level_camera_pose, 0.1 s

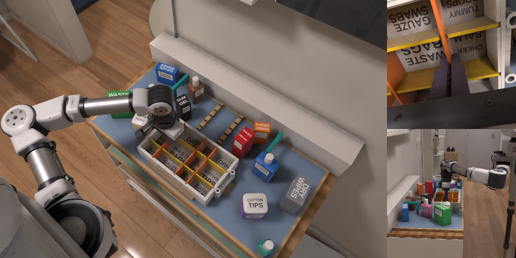R -103 837 452, 0 100 0, -77 0 63, 3. Base. Camera 908, -2 86 51, 100 3 0
R474709363500600500423500563003 B500500500

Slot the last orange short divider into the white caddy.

R474711363500600500423499563015
